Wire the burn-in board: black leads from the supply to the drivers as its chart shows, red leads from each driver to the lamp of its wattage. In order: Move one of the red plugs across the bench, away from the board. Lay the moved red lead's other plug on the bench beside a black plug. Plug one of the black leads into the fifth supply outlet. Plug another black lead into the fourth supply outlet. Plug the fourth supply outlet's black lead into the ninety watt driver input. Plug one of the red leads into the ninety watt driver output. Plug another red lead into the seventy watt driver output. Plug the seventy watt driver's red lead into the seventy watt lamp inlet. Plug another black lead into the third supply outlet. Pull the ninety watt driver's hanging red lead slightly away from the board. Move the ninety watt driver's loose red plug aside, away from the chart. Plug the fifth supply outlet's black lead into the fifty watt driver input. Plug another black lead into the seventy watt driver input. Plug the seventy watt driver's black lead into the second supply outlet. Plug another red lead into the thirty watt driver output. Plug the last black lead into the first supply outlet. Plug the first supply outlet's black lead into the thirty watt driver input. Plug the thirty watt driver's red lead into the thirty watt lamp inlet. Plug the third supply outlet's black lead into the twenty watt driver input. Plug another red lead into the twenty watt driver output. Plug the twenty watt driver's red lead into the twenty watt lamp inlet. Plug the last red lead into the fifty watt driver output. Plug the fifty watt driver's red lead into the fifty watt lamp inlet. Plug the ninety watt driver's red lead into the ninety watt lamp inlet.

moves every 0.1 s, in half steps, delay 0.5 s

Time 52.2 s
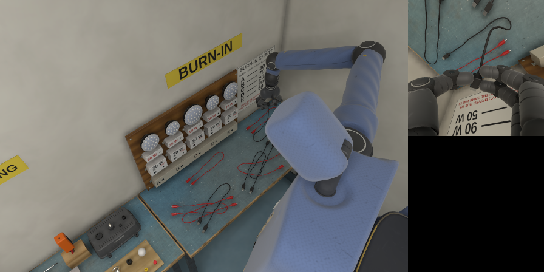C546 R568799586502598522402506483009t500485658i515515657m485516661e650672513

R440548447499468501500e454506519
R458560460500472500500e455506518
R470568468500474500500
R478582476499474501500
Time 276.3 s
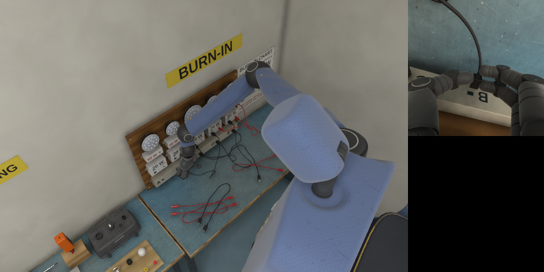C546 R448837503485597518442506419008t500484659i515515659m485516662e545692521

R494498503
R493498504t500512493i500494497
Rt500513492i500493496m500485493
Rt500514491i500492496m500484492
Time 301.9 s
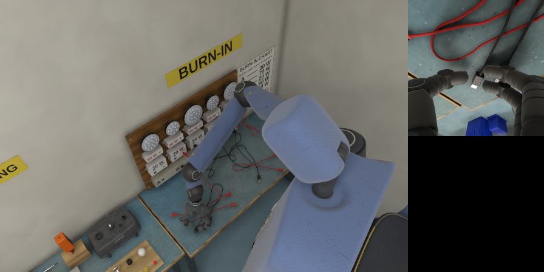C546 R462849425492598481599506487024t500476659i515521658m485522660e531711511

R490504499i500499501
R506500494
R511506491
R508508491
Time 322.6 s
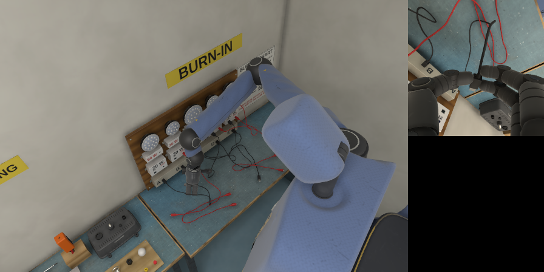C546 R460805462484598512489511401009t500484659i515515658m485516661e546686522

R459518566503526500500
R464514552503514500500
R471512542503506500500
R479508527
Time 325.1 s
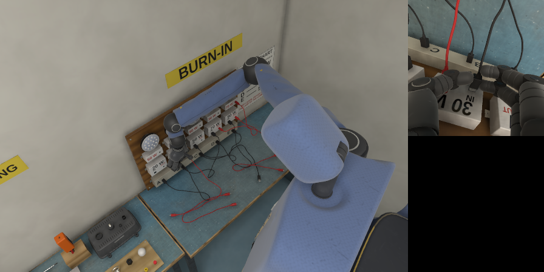C546 R441814501489597522442512419009t500484659i515516659m485516662e542686521

R493496504
R490496507e491494497
R487496510e491496497
R485496513
R486498512
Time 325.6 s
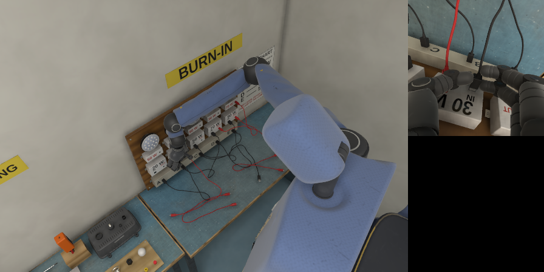C546 R441814501489597522442512419009t500484659i515516658m485516662e542687521

R485496513
hold
hold
R496496501
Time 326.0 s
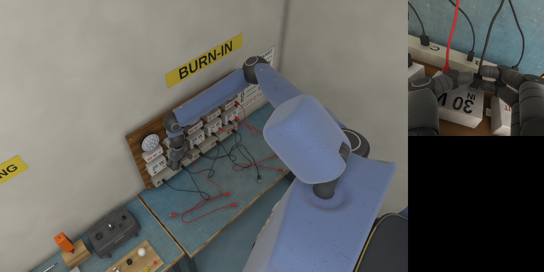C546 R440814503489597523442512419009t500485659i515516658m485516662e541686520

R499496496
R501496493
R501496493
R501496493
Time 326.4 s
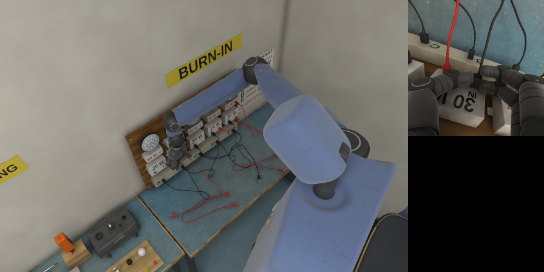C546 R440814504488597523442512419009t500485659i515516658m485516662e541686520

hold
hold
Rt500513491i500494497m500485492
Rt500505495i500499499m500493495
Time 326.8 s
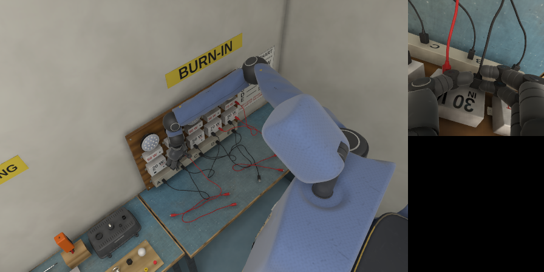C546 R440814503488597523442512419009t500484659i515515658m485516662e541686521

Rt500496499i500504501m500502497
Rt500493500i500506502m500506498
R503496494t500493501i500506502m500507499
Rt500495500
Rt500498499i500501500m500502500
Rt500500499
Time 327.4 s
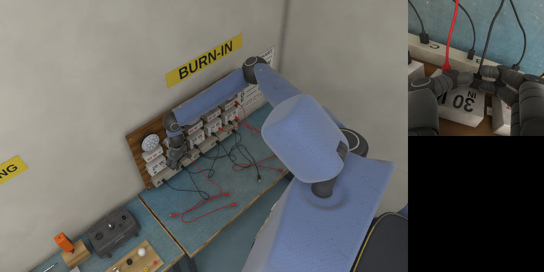C546 R440814503488597523442512419013t500482659i515517659m485516660e541686520

R504496496
R508490489
R517482480
R526472467
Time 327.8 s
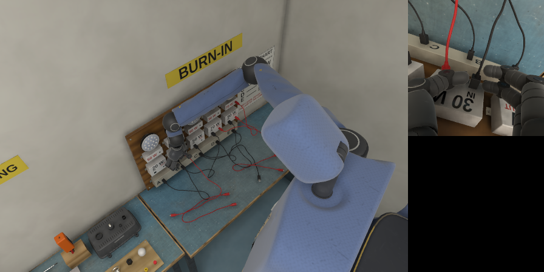C546 R440813503489597523442512419023t500476658i515522660m485522660e541686520

R539466451500498500500
R551464438499494499500e524480509
R564470425497486497500
R574480415497480497500
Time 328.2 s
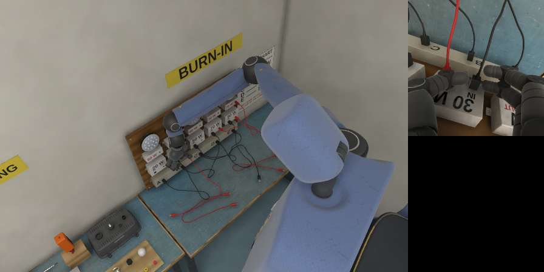C546 R442811501489597523442512419023t500477658i515522660m485522660e542685521

R575492411497476497500
R568498415497474497500e528504508
R552502417496474496500e513504504
R531502419496474496500e497508500
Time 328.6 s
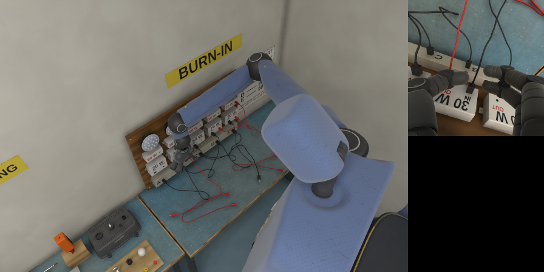C546 R452805490487597521446511417023t500477658i515522660m485522660e547681523

R509506419496474496500e480516495
R486508420496474496500e459514488
R462512419496472496500e439516480
R438514418496468496500e423516473
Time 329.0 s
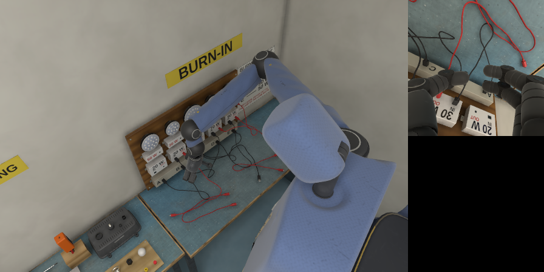C546 R465805472485597517462510408023t500477658i515522660m485522660e552682524

R424516418496464496500e416520466
R417518425496464496500e417522462
R421520438497468497500e429520464
R430522455499474499500e441518468
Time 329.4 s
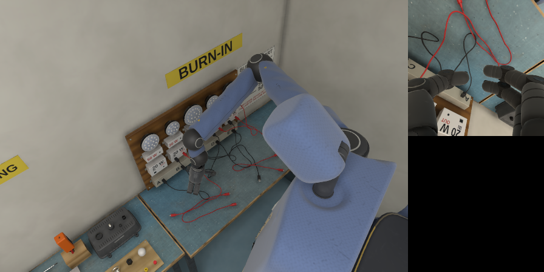C546 R463807456485598512481509402023t500477658i515522660m485522660e542685521

R440528476499478499500
R455532498499482499500
R468544513499484499500
R476564522497484500500
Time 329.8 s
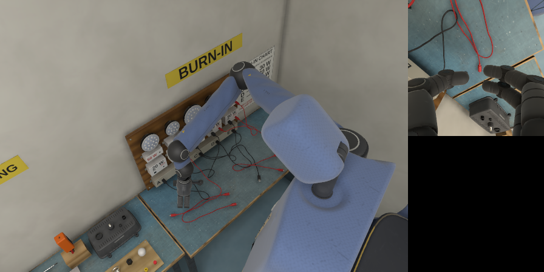C546 R445812440486599505508506401023t500477658i515522660m485522660e524688513

R483578517499482499500
R492584511500484500500e500548489
R497578503500488500500e496540487
R501564499
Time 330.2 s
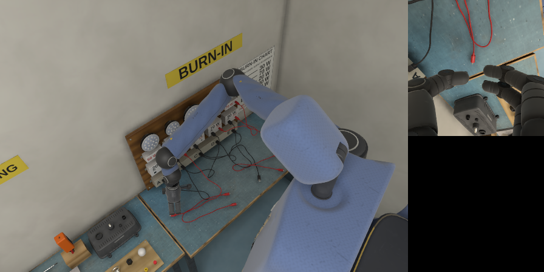C546 R436819440487599503520505402023t500477658i515522660m485522660e517693509

R501546499
R503530497
R501514499
hold
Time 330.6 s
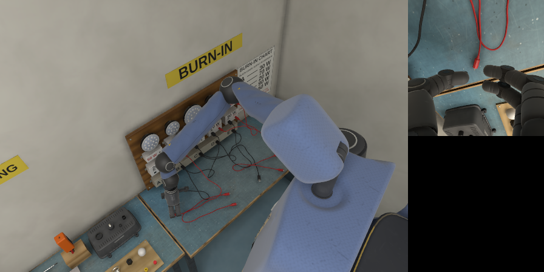C546 R434836442488599500531504405023t500477658i515522660m485522660e516701506

hold
R500496497500498500500
hold
hold
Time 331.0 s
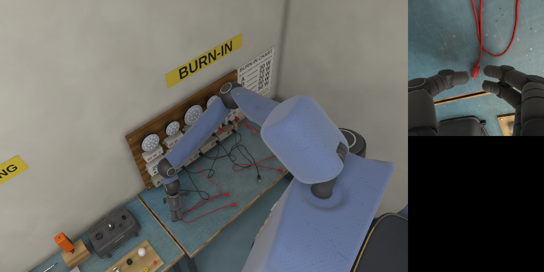C546 R434844443488599500531504405023t500477658i515522660m485522660e516706505

R503514500500502500500
R504530501
R503536500
R501532499
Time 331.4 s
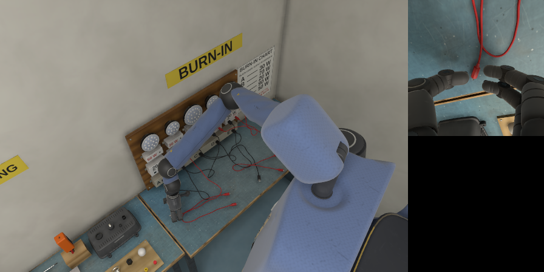C546 R434844443488599500532504405023t500477658i515522660m485522660e516706505

R500524497500500503500
R500518497
R501510499
Ri500501502
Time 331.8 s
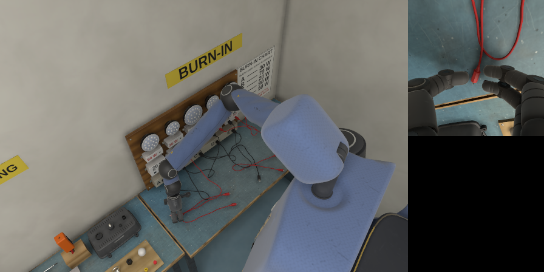C546 R434849443488599500531503405023t500477658i515522660m485522660e516710504

Ri500502503
Ri500502504
Rt500504500i500499503m500496500
R501508501t500505500i500493503m500495500
